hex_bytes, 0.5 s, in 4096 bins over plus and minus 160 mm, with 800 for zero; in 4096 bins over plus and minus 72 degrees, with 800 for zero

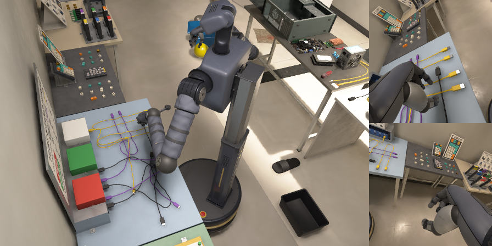R 128 1128 1697, -1 98 -20, -100 0 7, 16, tips 15 25 125, 15 69 126, 7 43 74, -10 40 66, -22 39 60. L -139 1335 1192, 5 100 5, 60 1 -80, 16, tips 15 -25 124, 15 -69 126, 7 -43 74, -10 -40 66, -21 -39 60. Base. Camera 1423, 4 74 67, 100 -5 0

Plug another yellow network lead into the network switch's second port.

800800800800800800D6A8008008008008008008008008008008008008008008008AC7B6A2D7EA7F88ECD60800800800800800800800800800800800800800800800800800800
